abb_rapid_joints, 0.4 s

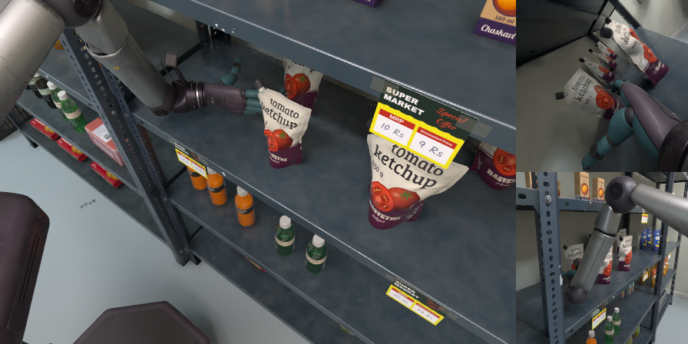R joints 42 71 8 87 54 -83 69, 455 -509 1022, 55 -83 1, -83 -55 -1, 96, tips 15 -31 112, 21 124 112, 4 124 114, -13 125 110, -29 121 89. Torso joints 799. Camera -241 -441 1583, 60 -4 -80, -12 -99 -5
MoveAbsJ [42.4,70.9,8.3,87.1,53.7,-82.9,68.6], vmax, fine, tool0;
g_MoveTo 96.0;
Set_thumb [15.3,-30.6,111.7];
Set_index [21.4,123.5,112.4];
Set_middle [3.8,124.2,113.7];
Set_ring [-12.7,124.6,109.7];
Set_little [-29.4,120.7,88.6];
Set_torso [799.1];

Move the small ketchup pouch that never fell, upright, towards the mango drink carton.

MoveAbsJ [48.9,66.9,5.6,85.3,49.5,-67.5,60.8], vmax, fine, tool0;
Set_thumb [14.9,-31.1,111.4];
Set_middle [3.7,124.2,113.6];
Set_ring [-12.6,124.8,109.7];
Set_little [-29.2,120.1,88.4];
